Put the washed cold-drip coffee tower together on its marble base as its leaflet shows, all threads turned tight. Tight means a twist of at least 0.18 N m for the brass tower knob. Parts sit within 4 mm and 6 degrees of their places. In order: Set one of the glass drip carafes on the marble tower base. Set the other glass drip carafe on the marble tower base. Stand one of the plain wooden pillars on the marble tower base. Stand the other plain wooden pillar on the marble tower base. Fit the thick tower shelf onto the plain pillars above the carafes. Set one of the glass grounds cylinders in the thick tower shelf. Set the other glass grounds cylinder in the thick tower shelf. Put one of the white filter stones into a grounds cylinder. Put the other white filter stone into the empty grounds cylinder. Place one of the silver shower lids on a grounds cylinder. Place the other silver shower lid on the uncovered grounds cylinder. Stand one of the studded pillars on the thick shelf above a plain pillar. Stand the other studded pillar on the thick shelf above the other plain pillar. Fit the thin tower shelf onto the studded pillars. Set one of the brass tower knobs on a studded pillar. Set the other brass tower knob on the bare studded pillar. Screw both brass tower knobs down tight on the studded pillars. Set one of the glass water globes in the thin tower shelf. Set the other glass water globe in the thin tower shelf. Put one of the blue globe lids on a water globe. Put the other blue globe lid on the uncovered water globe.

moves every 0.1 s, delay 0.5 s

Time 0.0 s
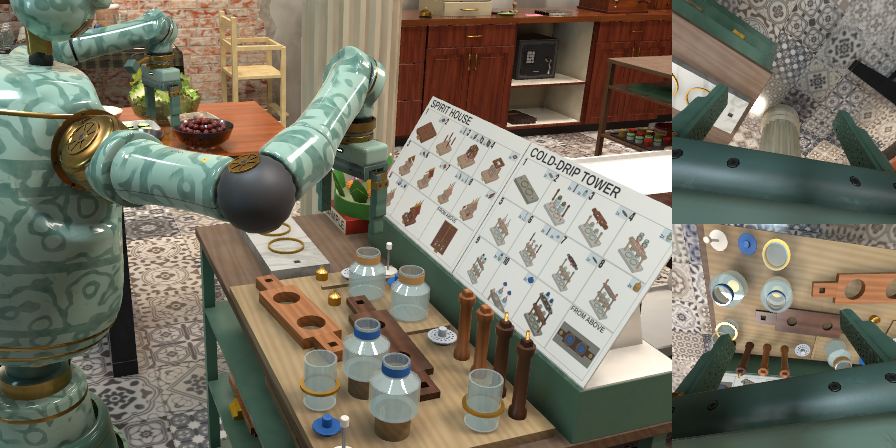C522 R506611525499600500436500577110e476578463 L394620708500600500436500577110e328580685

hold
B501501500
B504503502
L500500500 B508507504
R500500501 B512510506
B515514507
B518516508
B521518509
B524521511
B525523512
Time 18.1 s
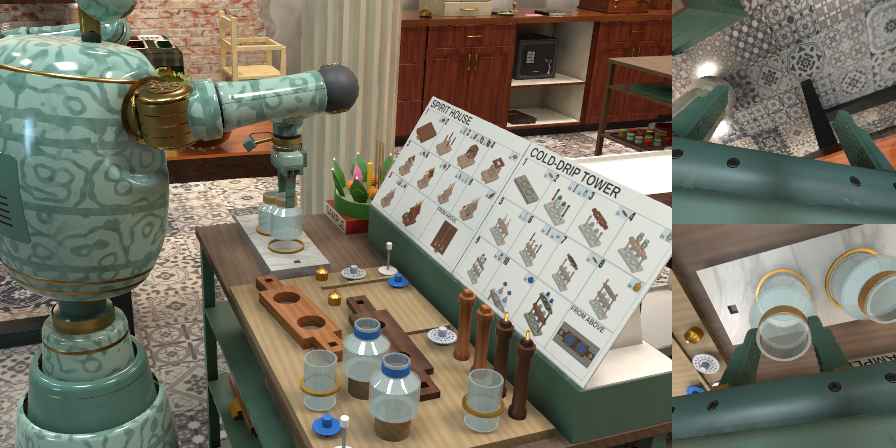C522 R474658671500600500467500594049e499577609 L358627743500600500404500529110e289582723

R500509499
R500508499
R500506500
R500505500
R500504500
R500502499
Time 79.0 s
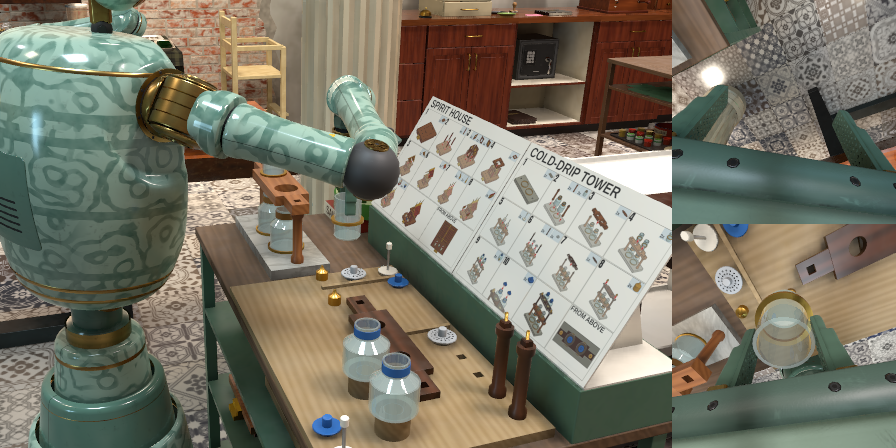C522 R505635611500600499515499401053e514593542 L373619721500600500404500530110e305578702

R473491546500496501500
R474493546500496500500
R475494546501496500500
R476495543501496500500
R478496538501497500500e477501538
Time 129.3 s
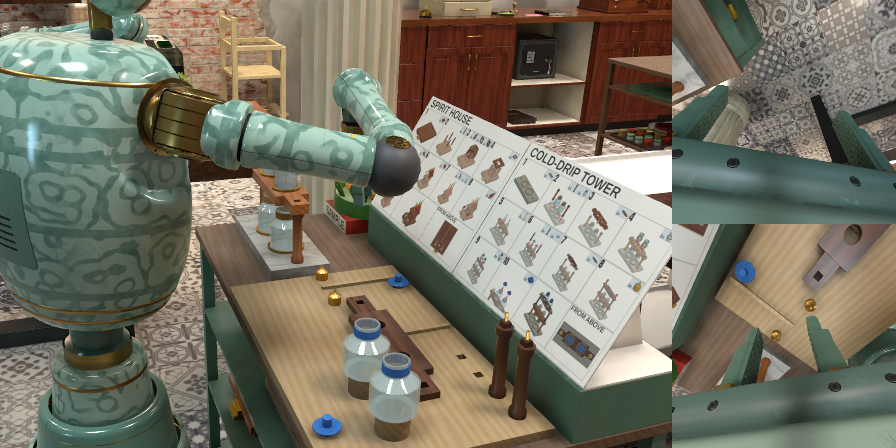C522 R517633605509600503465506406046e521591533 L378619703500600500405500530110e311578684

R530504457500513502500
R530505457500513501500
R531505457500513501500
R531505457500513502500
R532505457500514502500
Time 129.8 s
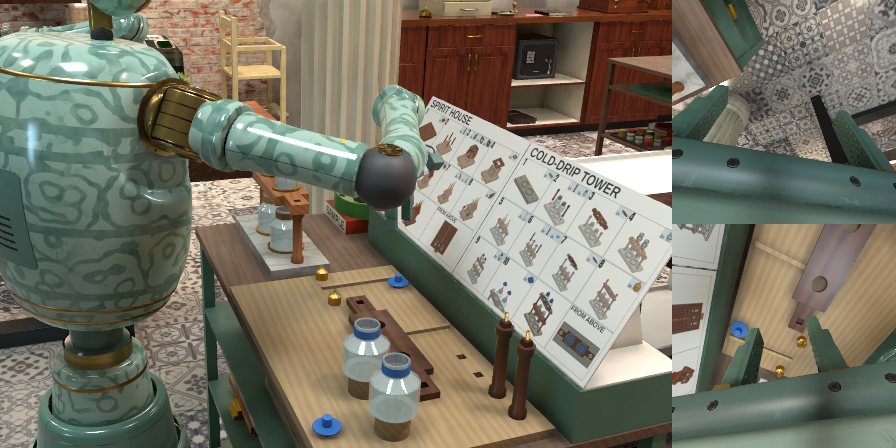C522 R533636580506600502442505419046e516587509 L378619703500600500405500530110e311578684

R531505457499514501500
R530505457499513501500
R530504458500513501500
R527504463500512501500
R523505467499510501500
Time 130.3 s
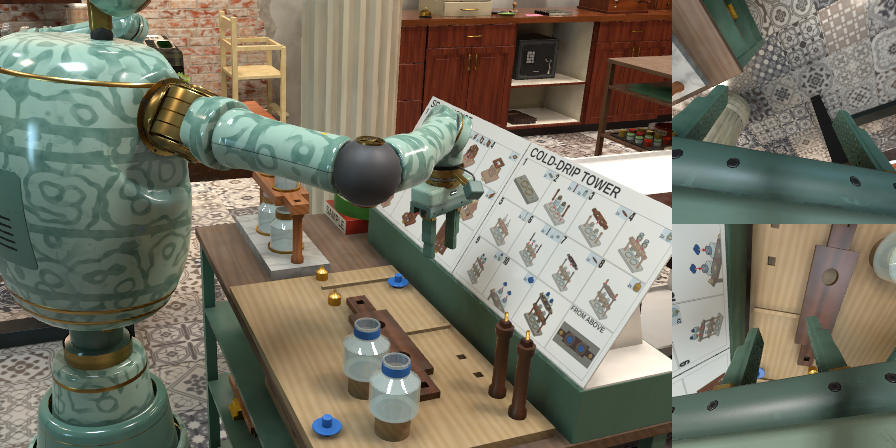C522 R549638556503600501424503436046e509580494 L378619703500600500405500530110e311578684

R519506474499508500500
R514507481499506500500
R509509487499504500500
R504507494500502500500
R501503498
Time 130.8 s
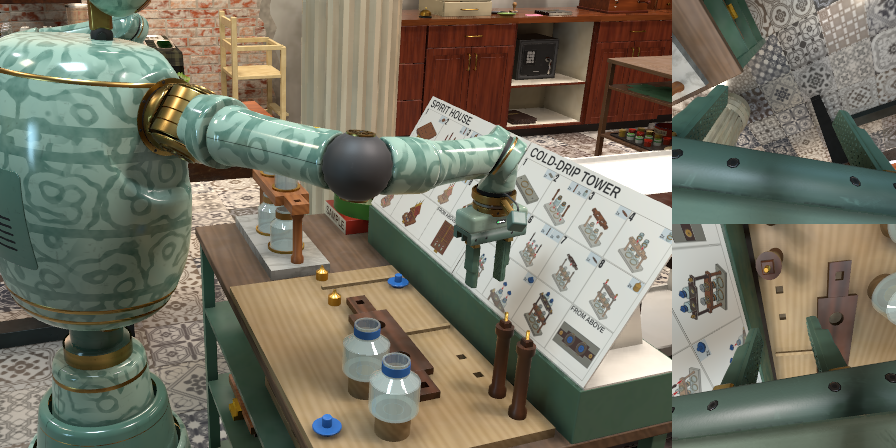C522 R565641531500600501409500458046e506577490 L378619703500600500405500530110e311578684

hold
hold
hold
R499509500
R499519500
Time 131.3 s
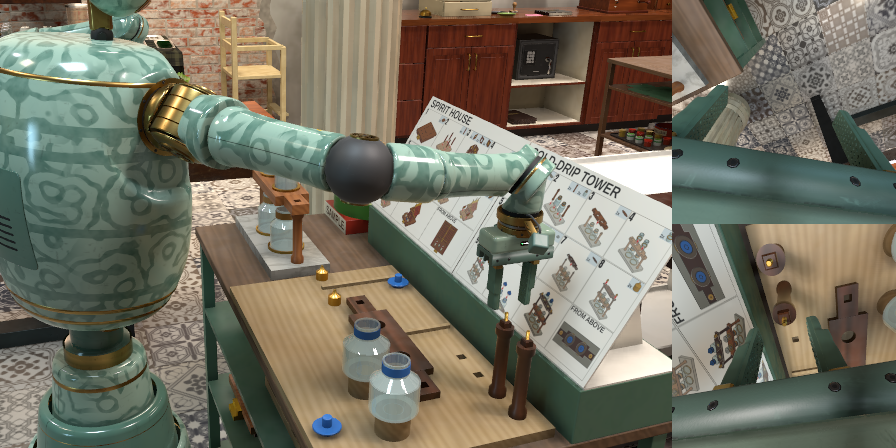C522 R571645523500600500406500466046e507578491 L378619703500600500405500530110e311578684

R499526501
R499528501
R499523500
R500514500
R500507500
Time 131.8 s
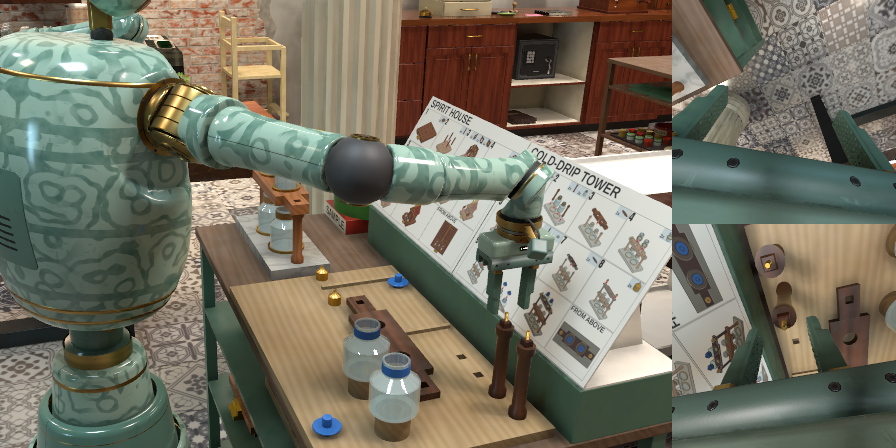C522 R570649523500600500406500466046e507579491 L378619703500600500405500530110e311578684

hold
hold
R499499500500500500472
hold
R500500499
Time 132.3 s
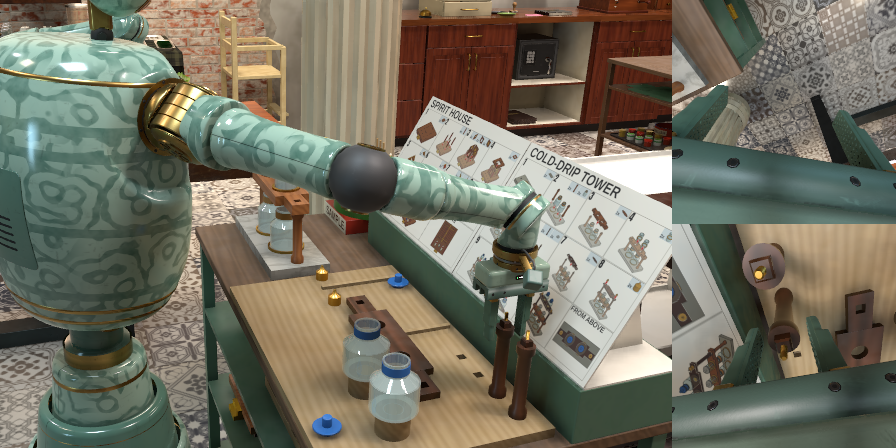C522 R570659523500600500406500466046e509582493 L378619703500600500405500530110e311578684

hold
R500498500
R500490500
R499480502
R492474510500496500500
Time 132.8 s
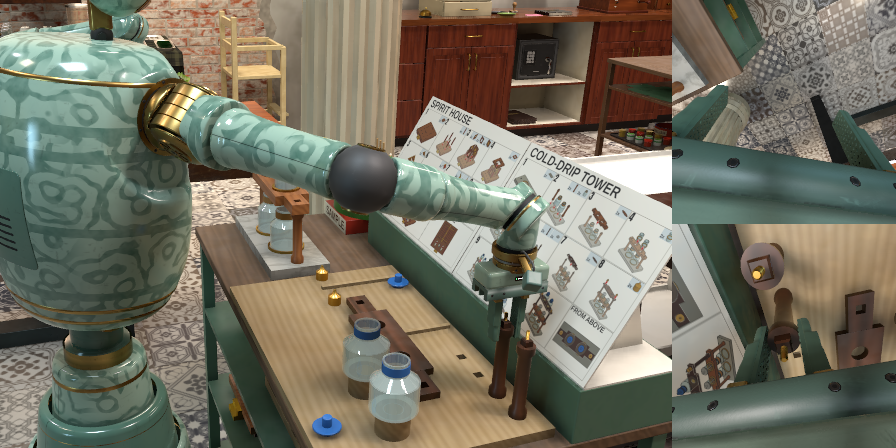C522 R570659523500600500406500466028e508582493 L378619703500600500405500530110e311578684

R484473519500492500500
R475477530500489500500
R469482538500486500500
R467486542500484500500
R467486543500484501500
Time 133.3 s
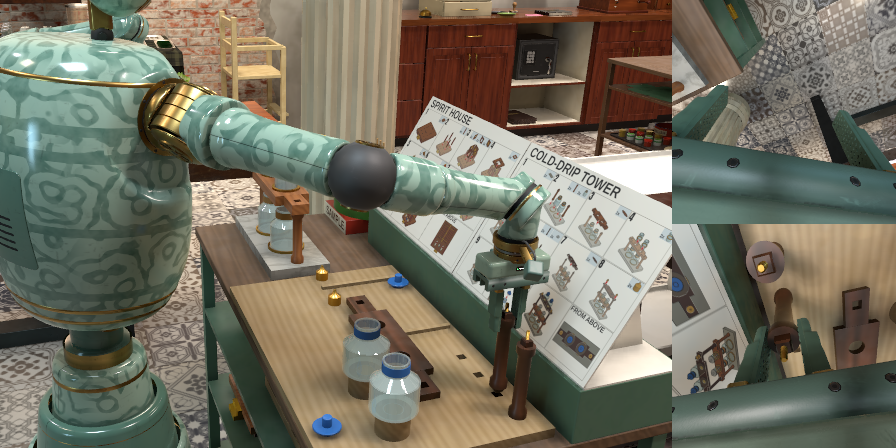C522 R570654524500600500406500465028e508581492 L378619703500600500405500530110e311578684

R467486543500485501500
R467485543500485500500
R467485543500484500500
R467486542500484501500
R466486543500484501500e513510527
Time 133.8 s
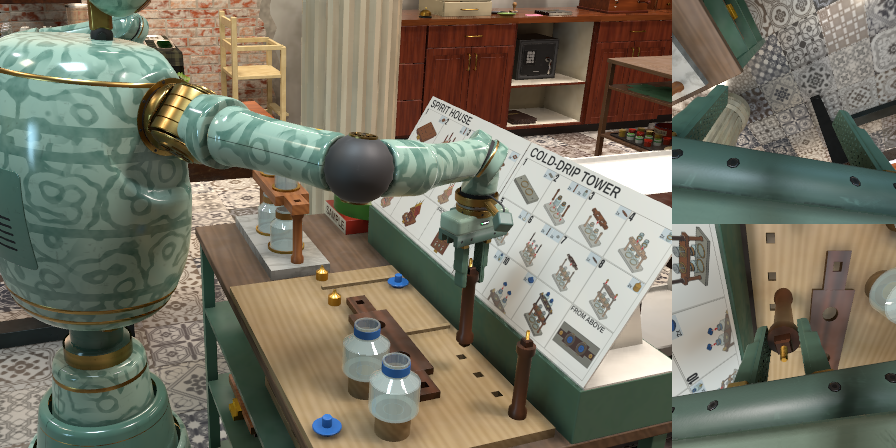C522 R556643543501600499417500444028e507578491 L378619703500600500405500530110e311578684

R467486542500485500500
R467485542500485500500
R467486542500484501500
R467485542500484501500
R467486542500485500500
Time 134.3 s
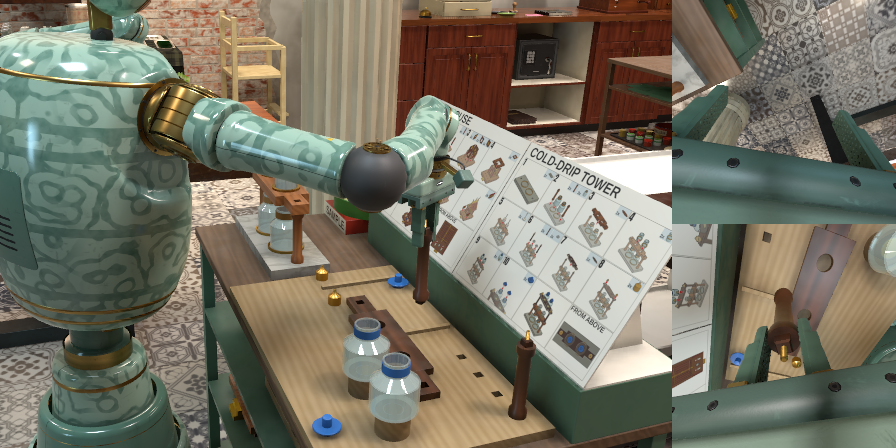C522 R537635570500600499440499420028e514585503 L378619703500600500405500530110e311578684

R467485542500485500500
R467485542500484500500
R467486542501484500500
R467486543501484501500
R467485542500485501500
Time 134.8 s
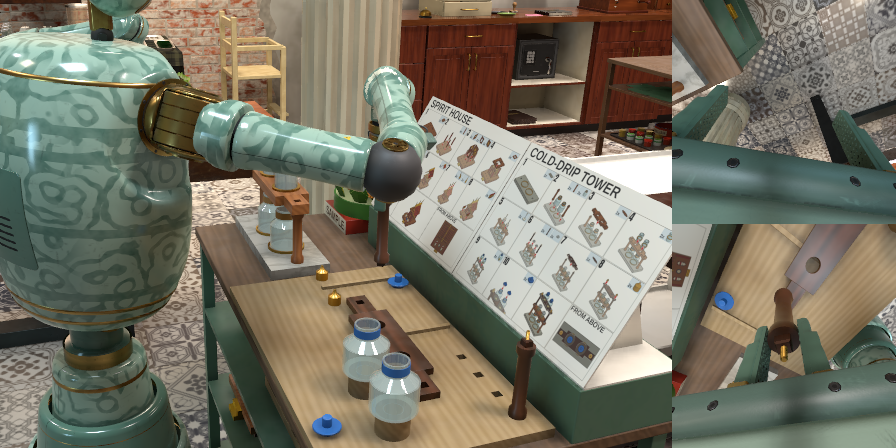C522 R522628592500600499463499407028e520588519 L378619703500600500405500530110e311578684

R467485542500485500500e488494551
R466486542501484500500e484496551
R467486542501485500500e482490547
R470487539501486500500e481485542
R473488535501487500500
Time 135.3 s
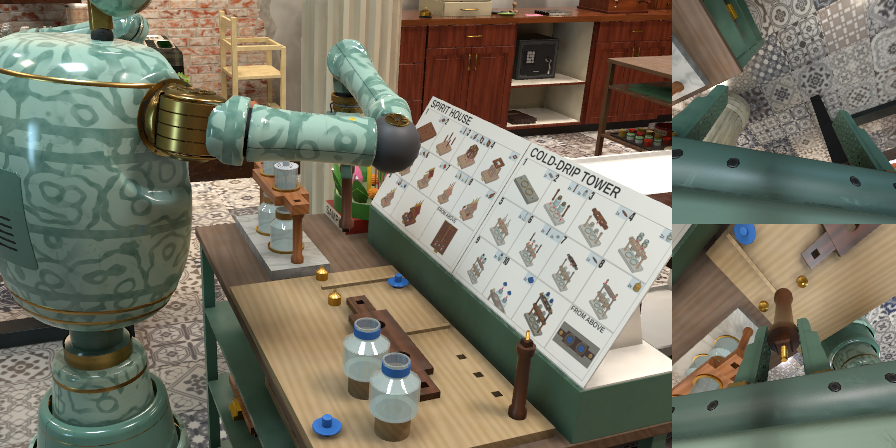C522 R504620618500600498495498400028e521584552 L378619703500600500405500530110e311578684

R476490530501489501500
R480493525500491501500
R487499518501493500500
R492505511501496500500
R496505505
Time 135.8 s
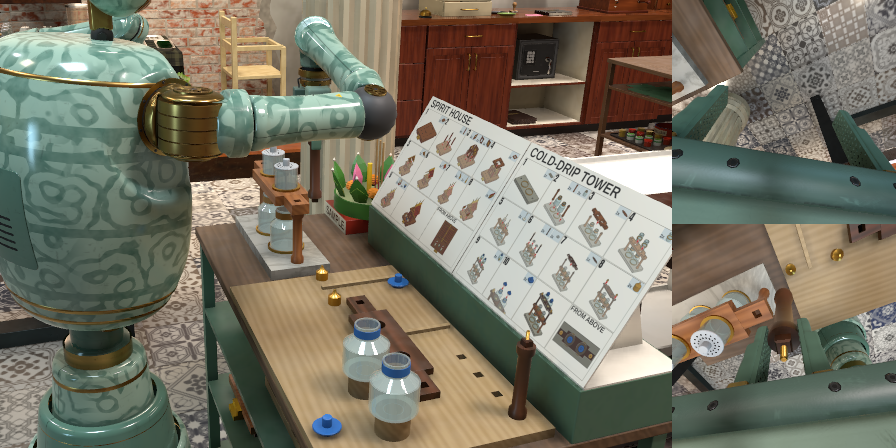C522 R489613639500600498520498402028e514579573 L378619703500600500405500530110e311578684

R499501501500499500500
hold
hold
hold
hold
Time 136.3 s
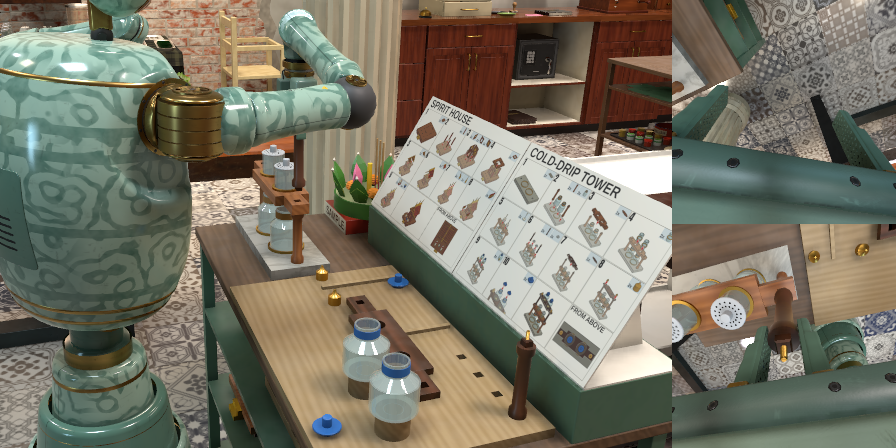C522 R481613650500600498533498406028e506578586 L378619703500600500405500530110e311578684

R500500499
hold
hold
R500499499
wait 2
R499506500
R499511500
R499512500
R499509500
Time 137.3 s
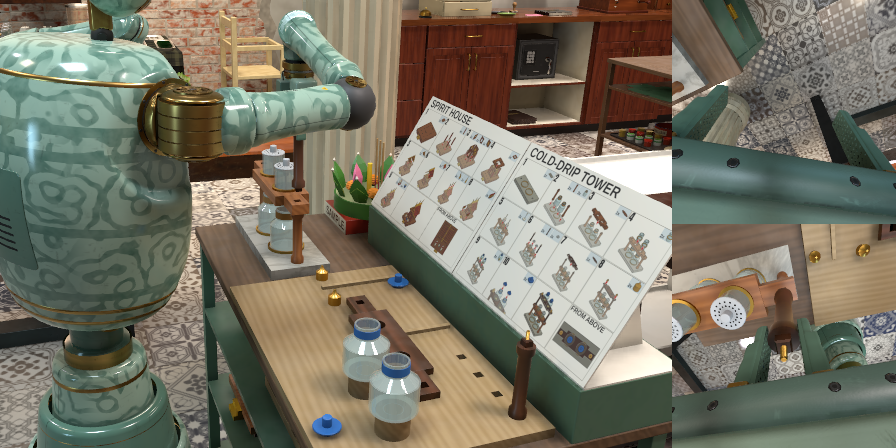C522 R481613650500600498534498406028e506578587 L378619703500600500405500530110e311578684

R499508500
R500508500
R500508500
R500507499
R500504499
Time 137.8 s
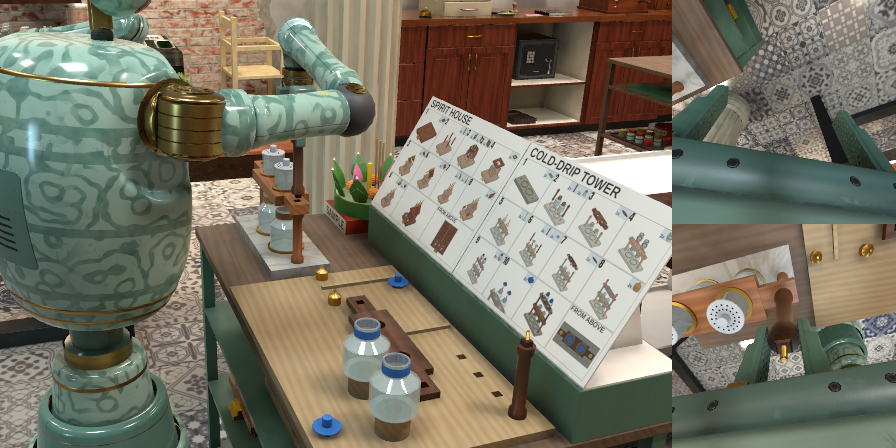C522 R481618650500600498534498406028e505582587 L378619703500600500405500530110e311578684

hold
hold
R500501500500500500514
hold
hold
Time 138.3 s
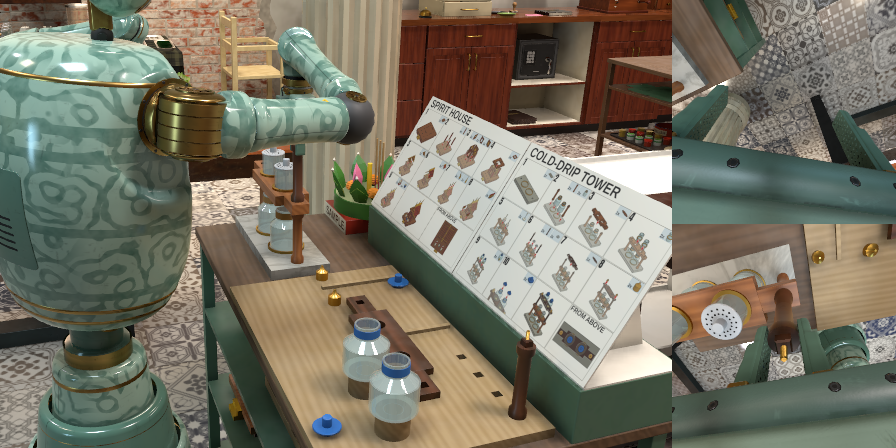C522 R481621650500600498534498406028e505585586 L378619703500600500405500530110e311578684

hold
R500494499e499499501
R500485499
R500474498
R503465495
R510468485500501500500
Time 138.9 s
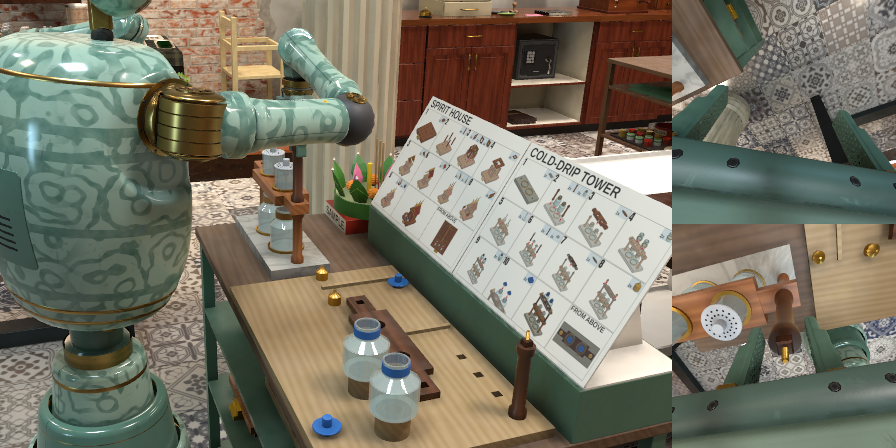C522 R481622650500600498534499406042e505585586 L378619703500600500405500530110e311578684

R521479470500502500500e521476471
R529492460500502500504
R532503456500502500500
R532510456499503500500
R531512457499503500500
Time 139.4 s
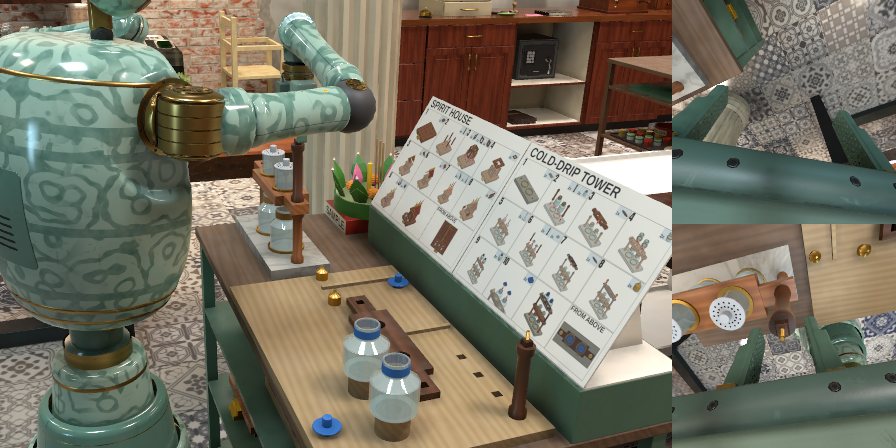C522 R481612649500600499534499406042e506578586 L378619703500600500405500530110e311578684

R532512456500502500500
R532512455500502500500e512515450
R532512455499502500500
R532513456499502500500
R532513456500503500500
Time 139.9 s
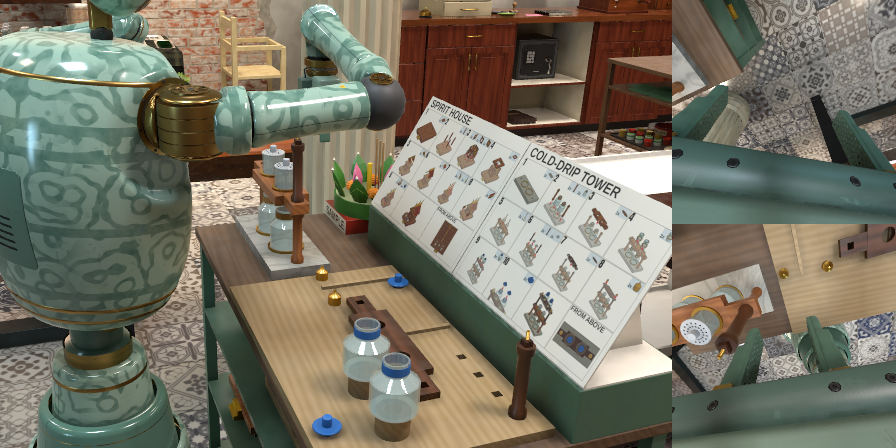C522 R497609627500600499529499404046e519574559 L378619703500600500405500530110e311578684

R531512456500503500500
R532512455499502500500
R532512456499502500500
R531512457500503500500
R532511457
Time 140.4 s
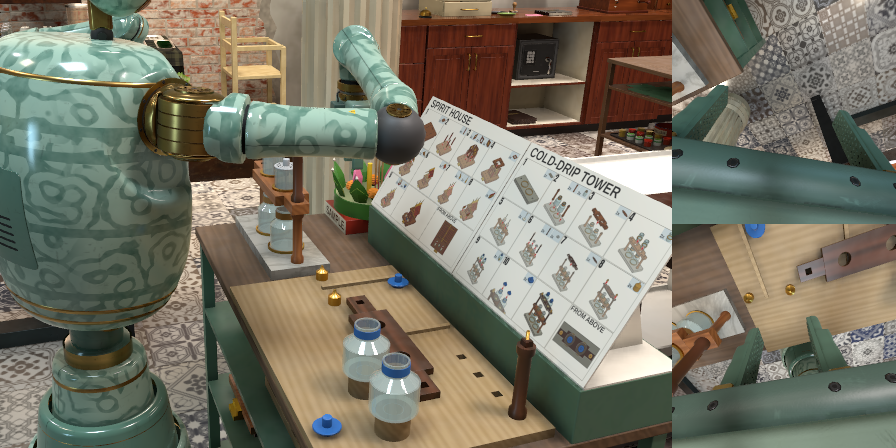C522 R513615602500600500525500403046e522581532 L378619703500600500405500530110e311578684

R532511456500502499500
R532512457500503499500
R531512458500503500500
R531511457500502500500
R532511456500502500500
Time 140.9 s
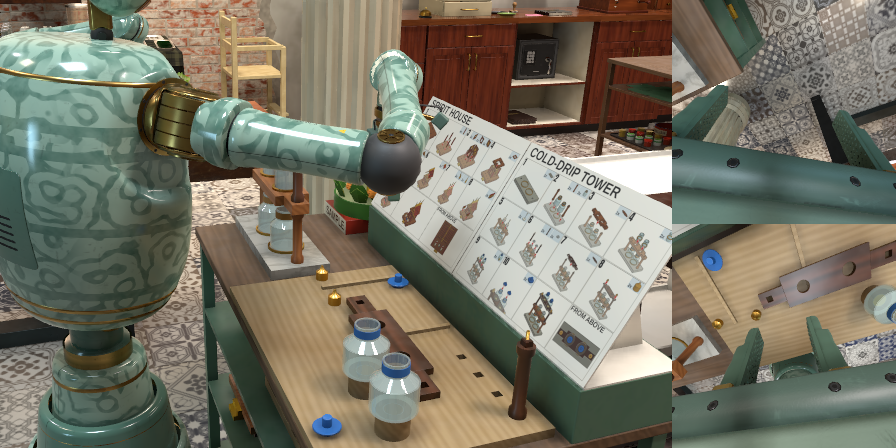C522 R527621580499600500521500402046e518583511 L378619703500600500405500530110e311578684

R531511457500502500500
R531512457500502499500
R531512457500502499500
R531512458500502500500
R532512458500503500500
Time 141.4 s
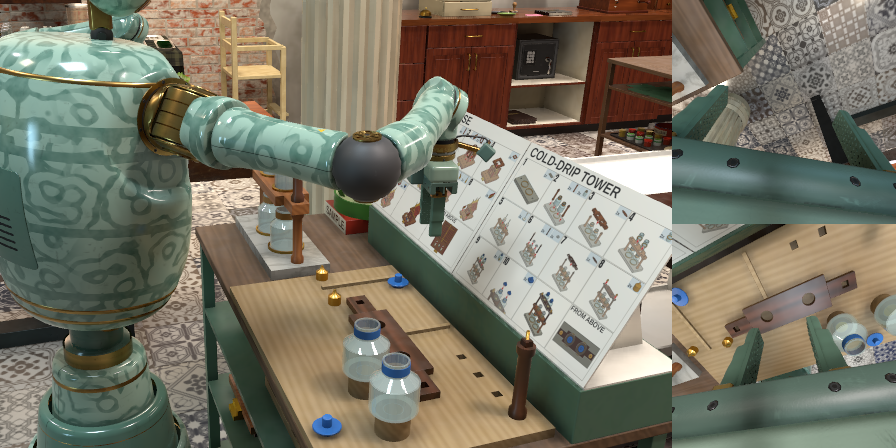C522 R545628553500600500516500401046e507577491 L378619703500600500405500530110e311578684

R531511459499503499500
R527510463499502499500
R524510468
R519510475500501499500
R514511481
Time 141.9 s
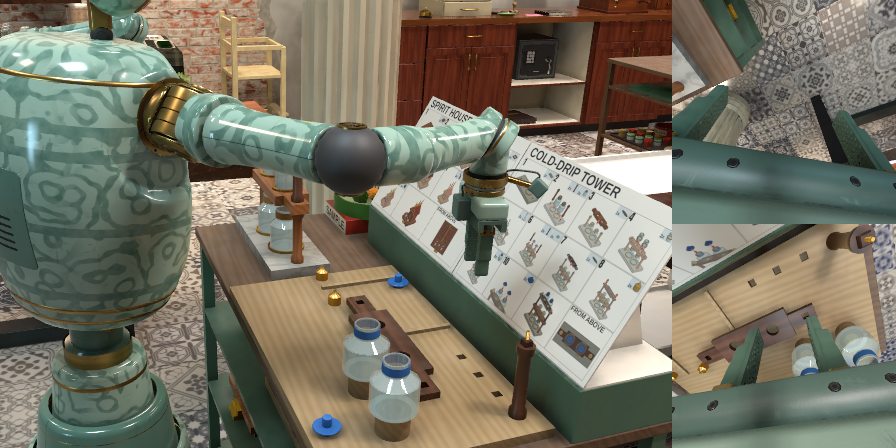C522 R560634531499600500513501401046e504574487 L378619703500600500405500530110e311578684

R509511489
R505508494
R501503498500501500500
hold
hold
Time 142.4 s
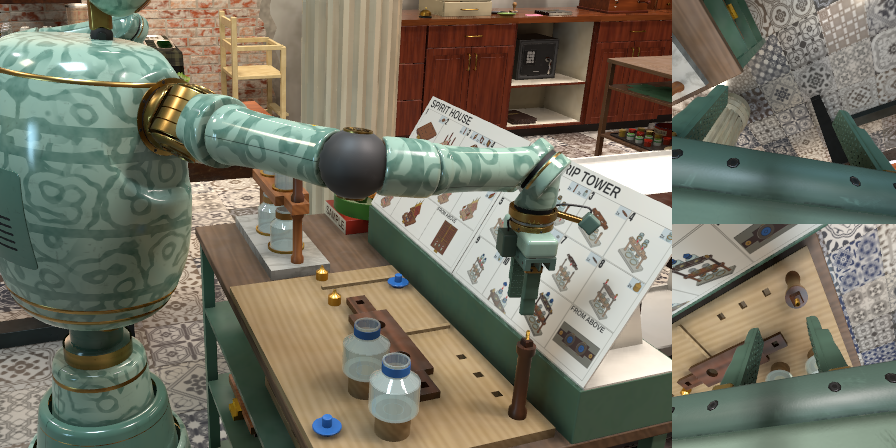C522 R574640510500600500509500400046e506577489 L378619703500600500405500530110e311578684

R500500500
R500506500
R499516500
R499526500
R499531501
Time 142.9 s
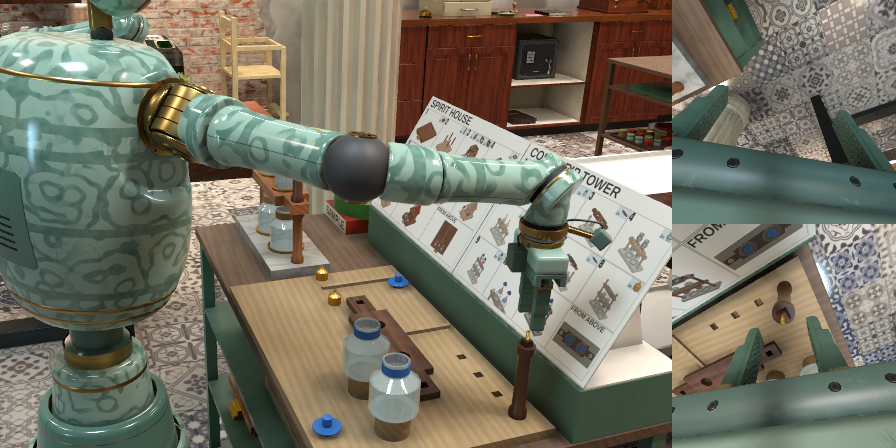C522 R575643508500600500508500400046e506577490 L378619703500600500405500530110e311578684

R499529500
R500522500
R500512500
hold
R500501500
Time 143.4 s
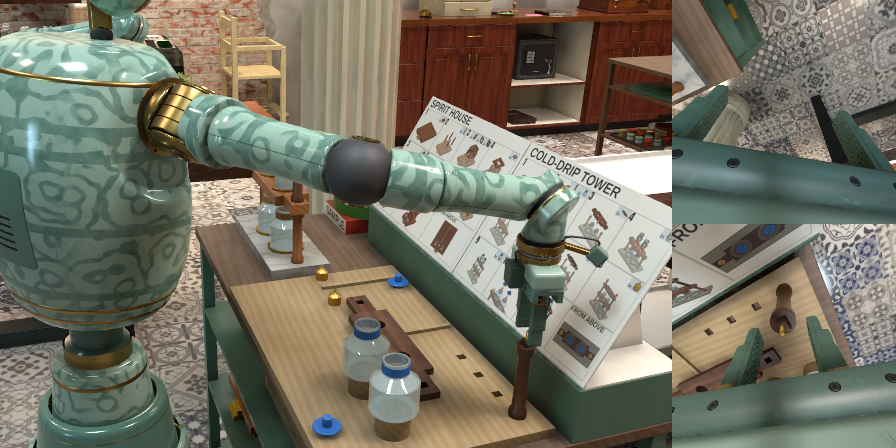C522 R575653508500600500508500400046e508580492 L378619703500600500405500530110e311578684

R500500500
R500500500500500500472
hold
R499499500
hold
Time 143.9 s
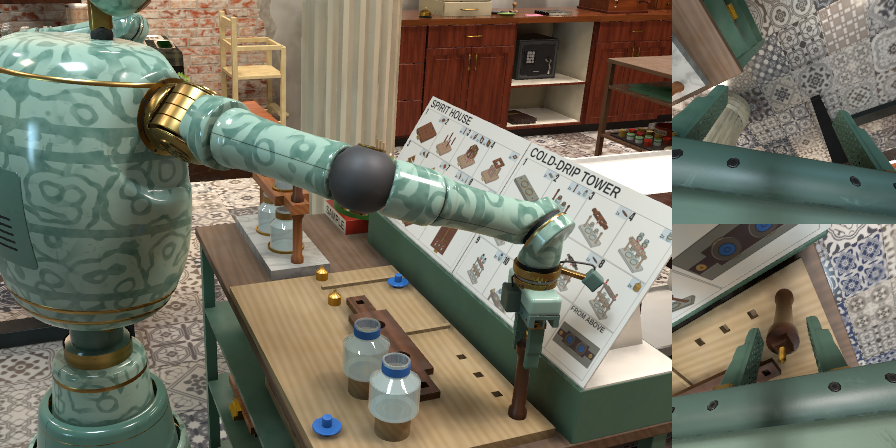C522 R575660508500600500508500400046e508583493 L378619703500600500405500530110e311578684

R500495500
R500487500
R500482499
R499482499
R500487500
hold
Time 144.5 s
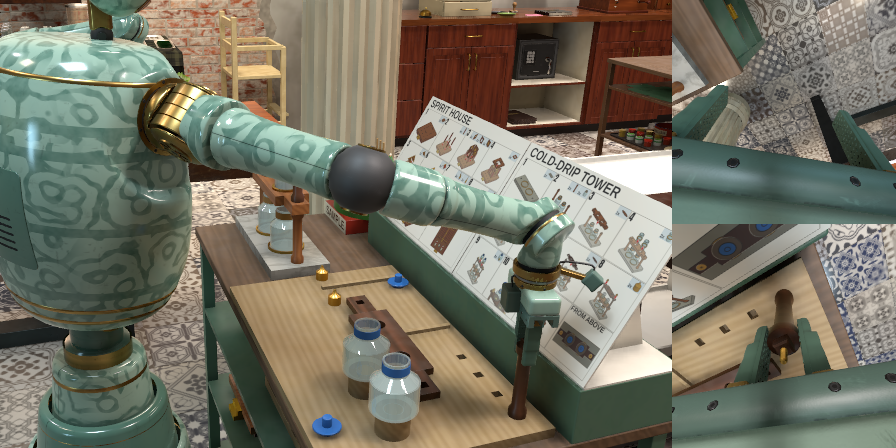C522 R575660508500600500508500400028e508582493 L378619703500600500405500530110e311578684

R500499500
hold
hold
hold
B500501500
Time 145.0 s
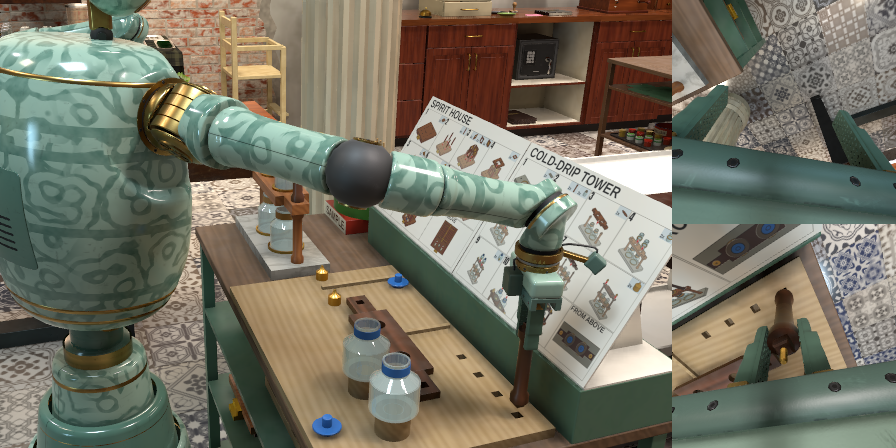C522 R575652508500600500508500400028e507580491 L378619703500600500405500530110e311578684

B503507500
B509518500
B516531500
B521542500
B524549499
B526552499
B526552500
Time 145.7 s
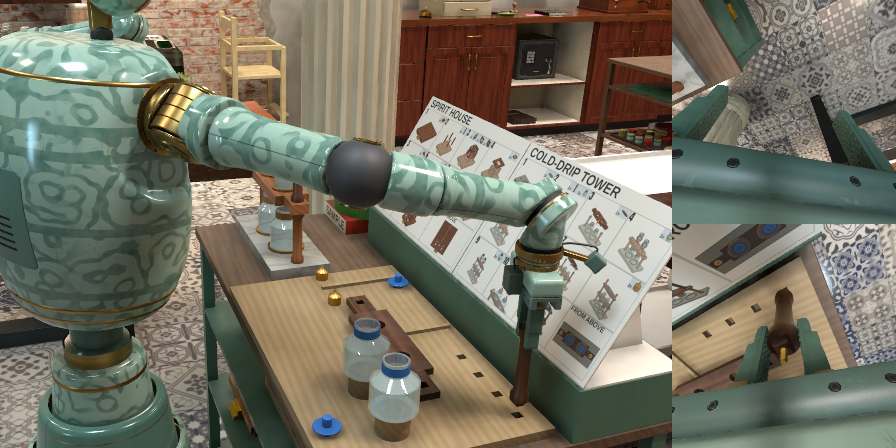C522 R575653508500600500508500400028e507580493 L378618703500600500405500530110e310578685

B524549500
B520541500
B516531500
B510520500
hold
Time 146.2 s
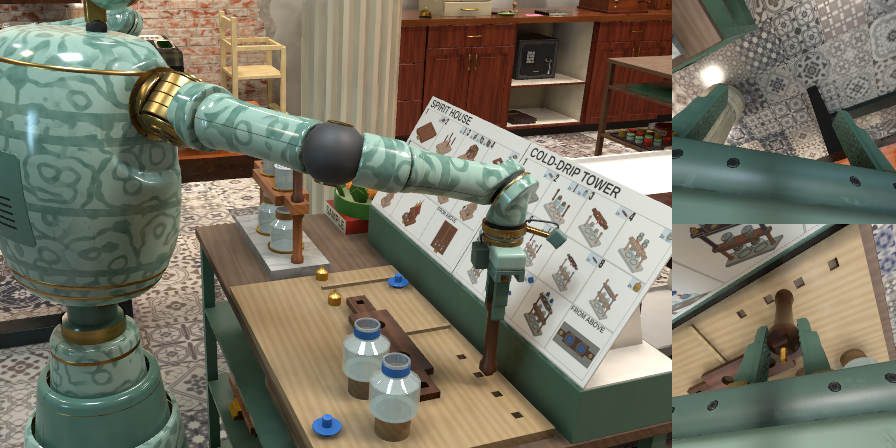C522 R564652535500600500508500400028e495580522 L368619731500600500405500530110e299578715

hold
hold
hold
hold
hold
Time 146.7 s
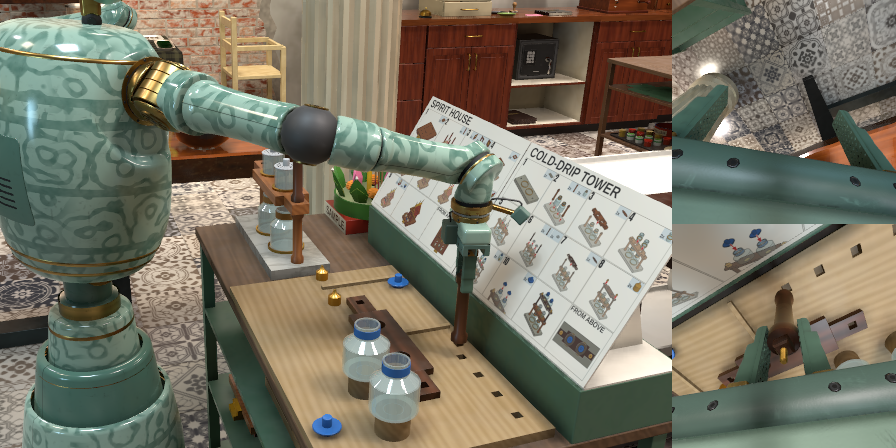C522 R557652554500600500508500400028e489580537 L360619750500600500405500530110e293578730

hold
hold
hold
R495492506
R491486513
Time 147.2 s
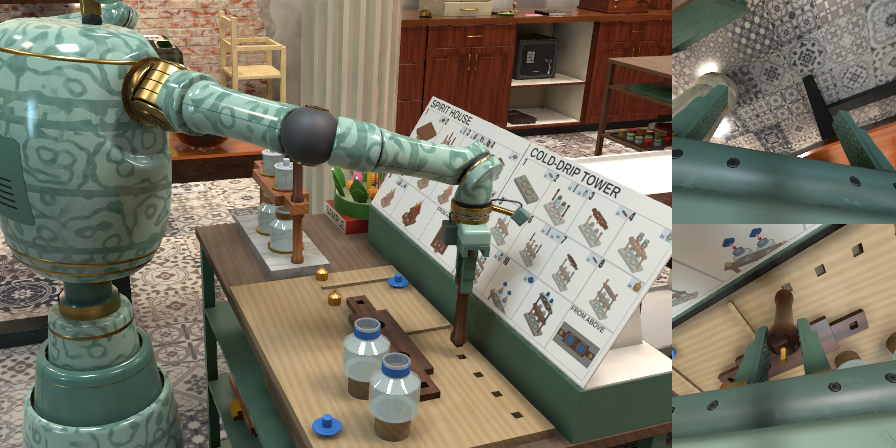C522 R558652553500600500508500400028e490580537 L361619749500600500405500530110e293578729

R485483521
R480484529
R475482536
R472481541
R471480542
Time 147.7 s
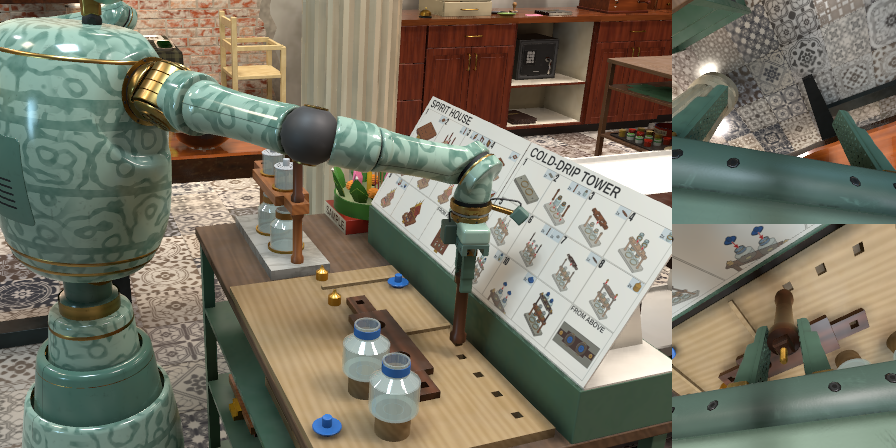C522 R556650555500600500508500400028e489578535 L361619749500600500405500530110e293578730

R470480543
R470480543
R471480543500500501500
R471480543
R471480543
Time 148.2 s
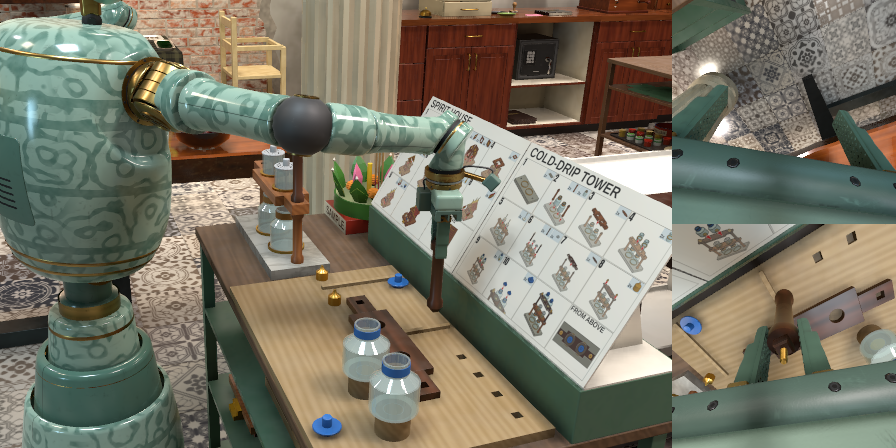C522 R545641574501600500508500400028e487574533 L361619749500600500405500530110e293578730

R471480543
R471480542
R471480543
R471480543
R472481542
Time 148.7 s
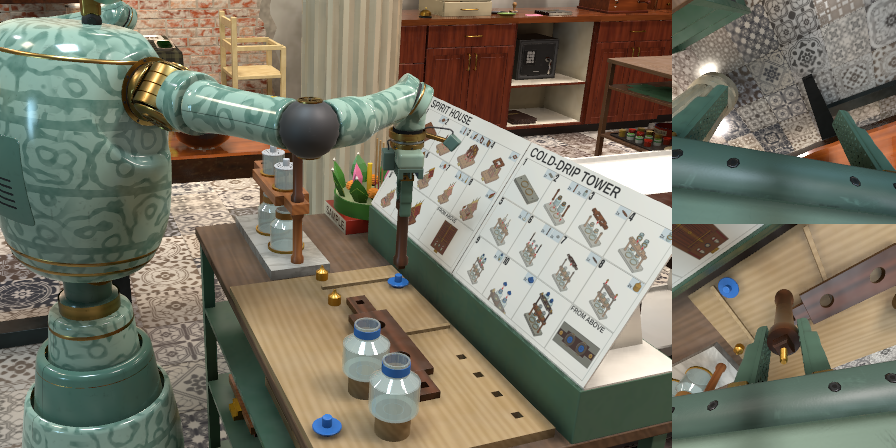C522 R530631598500600500508500400028e491579539 L361619749500600500405500530110e293578730

R471480542500500500500
R471480542
R471481542e509485542
R471481542e506479541
R471480542e502477545
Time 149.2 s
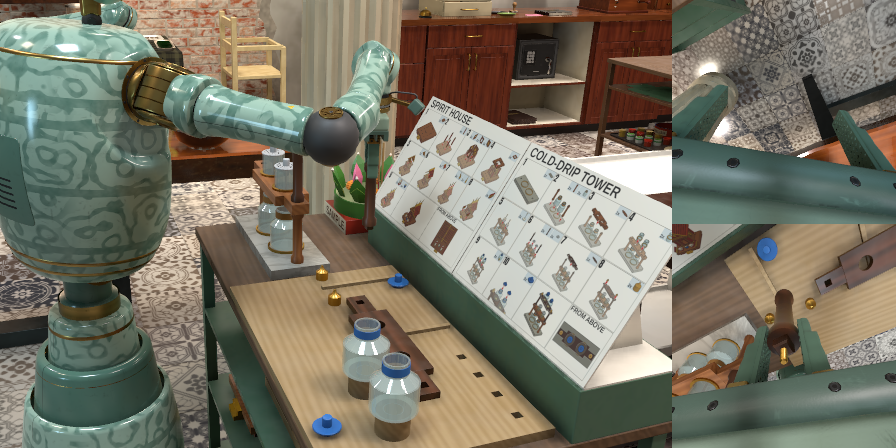C522 R517621620500600500508500400028e498584553 L361619749500600500405500530110e293578730

R471480542500500500500e499477545
R470481542e496478544
R471481541
R472481542
R471483542
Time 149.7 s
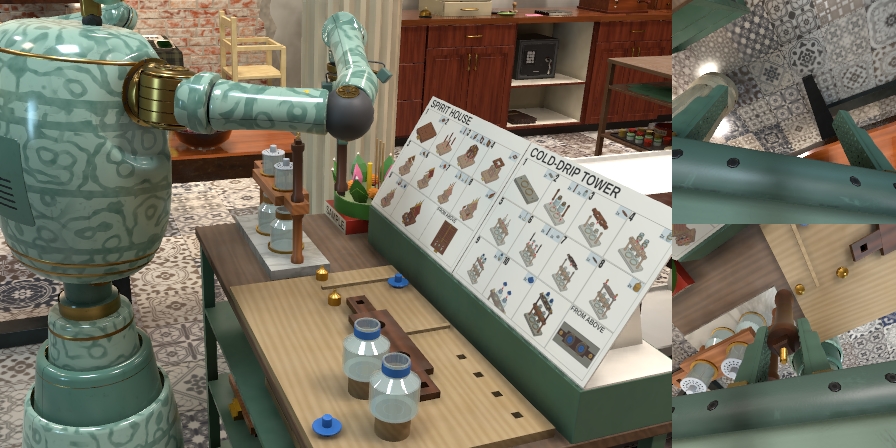C522 R501610646500600499508499400028e505576581 L361619749500600500405500530110e293578730

R470485543
R470491544
R470497545
R470500545
R470501545e468502543
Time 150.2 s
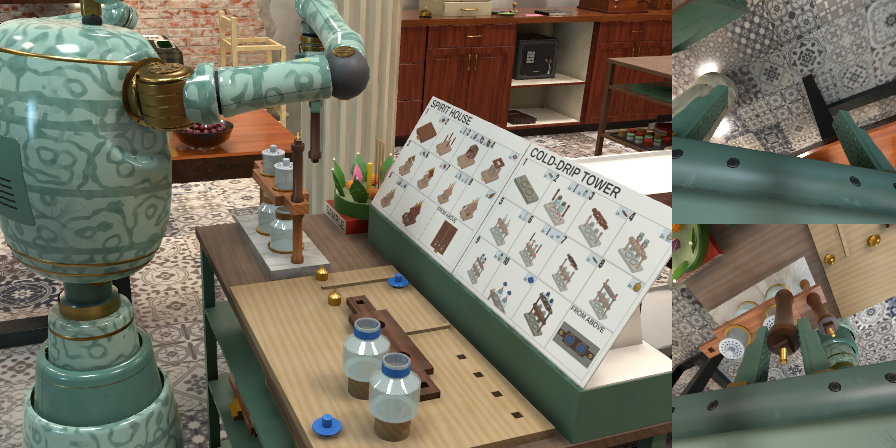C522 R487599670500600499508499400028e500564606 L361619749500600500405500530110e293578730

R470504545e464507543
R471509543
R476518536501500501500
R481527528
R487528520
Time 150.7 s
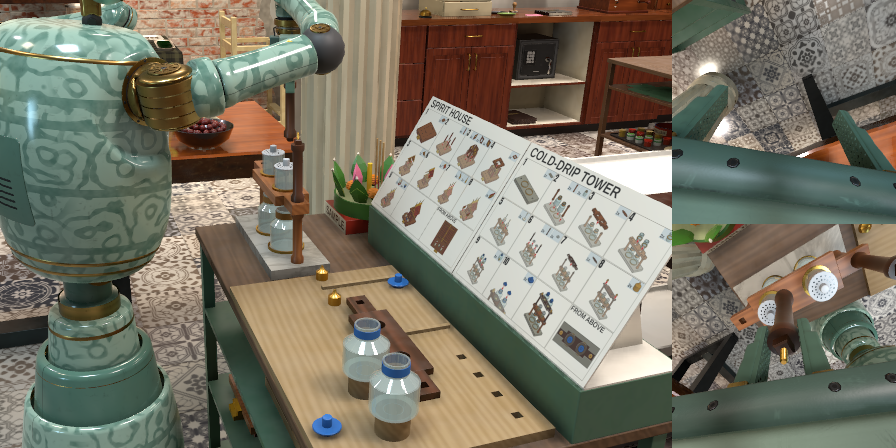C522 R473596693500600499508499400028e490561626 L361619749500600500405500530110e293578730

R491525515
R495520509
R497515505
R499508502
hold
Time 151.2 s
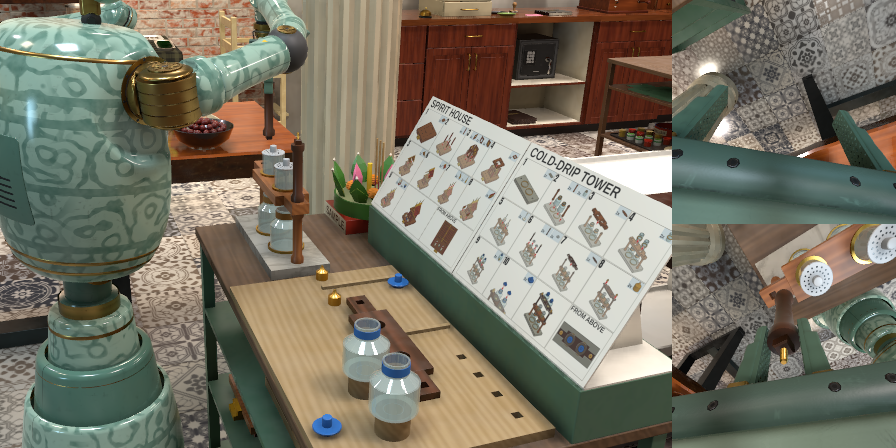C522 R460603714500600498508498400028e472566646 L361619749500600500405500530110e293578730

hold
R500499499
R500500499
R500505498
R500511497
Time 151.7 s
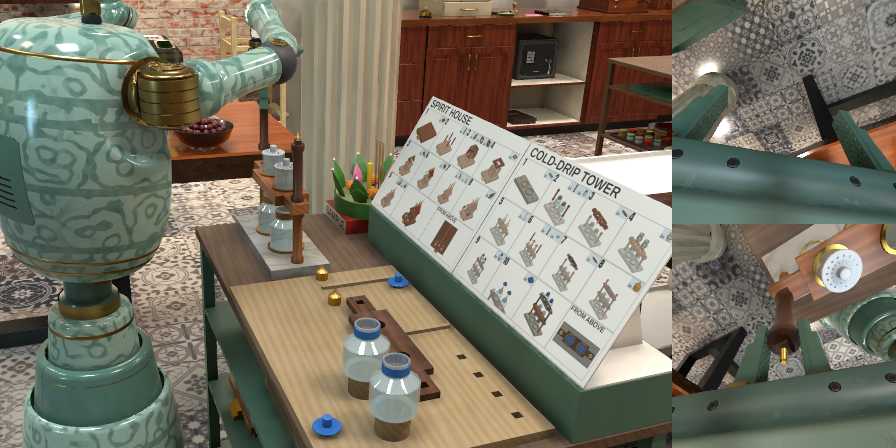C522 R457613719500600499508499400028e468572650 L361619749500600500405500530110e293578729

R500512497
R500510498
R500508500
R500508500
R500508499
R500507499
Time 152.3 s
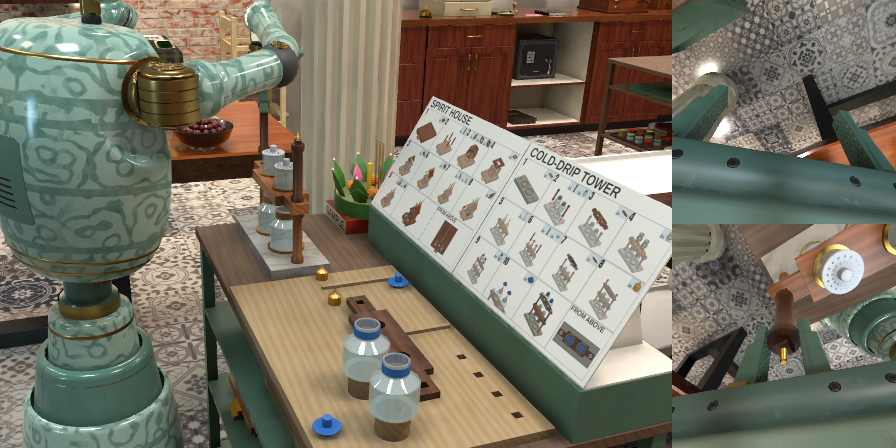C522 R457616719500600499508499400028e469574649 L361619749500600500405500530110e293578729

R500504500
hold
hold
hold
R500500499500500500514
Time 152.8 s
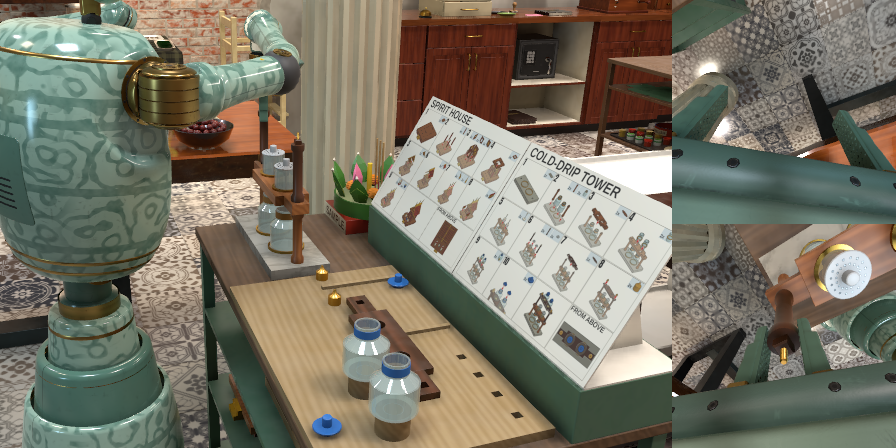C522 R457621718500600499508499400028e470578649 L361619749500600500405500530110e293578730

hold
hold
hold
R500497500
R500489499
